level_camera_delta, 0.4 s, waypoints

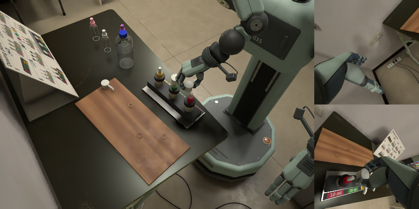R 114 657 520, -1 100 0, -100 -1 -3, 23, tips 13 22 104, 20 58 105, 6 57 105, -8 36 47. L 311 612 193, 0 100 0, 73 0 69, 81, tips 13 10 103, 18 -89 104, 3 -89 105, -11 -90 102. Base. Camera 827, 1 83 56, 100 -1 0

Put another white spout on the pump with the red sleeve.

R513511491504502500485t501507499i499497499m499497499r500500500 L500500499 B500500500
